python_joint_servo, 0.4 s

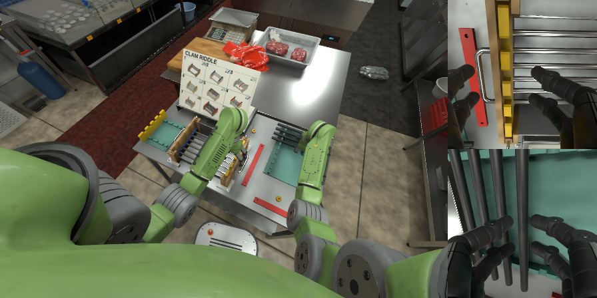R joints 7 8 22 76 146 101 -25, 612 -274 60, 36 -9 -93, -90 22 -37, 18, tips 18 -17 146, 18 17 147, -18 17 147, -18 -17 147. L joints -20 -22 68 65 122 145 39, 443 67 122, 1 1 -100, 24 97 1, 63, tips 18 17 147, 18 -63 147, -18 -62 147, -18 16 146. Torso joints 762. Base. Head 13 60. Camera 99 14 784, 49 11 -87, 23 -97 0
right.servo_j([0.123, 0.138, 0.383, 1.326, 2.556, 1.761, -0.436])
right.gripper.move(0.018)
right.move_thumb(0.018, -0.017, 0.146)
right.move_index(0.018, 0.017, 0.147)
right.move_middle(-0.018, 0.017, 0.147)
right.move_ring(-0.018, -0.017, 0.147)
left.servo_j([-0.355, -0.379, 1.196, 1.132, 2.122, 2.525, 0.674])
left.gripper.move(0.063)
left.move_thumb(0.018, 0.017, 0.147)
left.move_index(0.018, -0.063, 0.147)
left.move_middle(-0.018, -0.062, 0.147)
left.move_ring(-0.018, 0.016, 0.146)
torso.move(0.762)
base.move(0.000, 0.000, 0.000)
head.move(0.228, 1.045)

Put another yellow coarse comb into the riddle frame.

right.move_middle(-0.018, 0.017, 0.146)
right.move_ring(-0.018, -0.016, 0.147)
left.servo_j([-0.108, -0.391, 1.237, 1.095, 2.142, 2.507, 0.443])
left.gripper.move(0.047)
left.move_index(0.018, -0.045, 0.147)
left.move_middle(-0.018, -0.043, 0.147)
left.move_ring(-0.018, 0.017, 0.146)
head.move(0.226, 1.042)
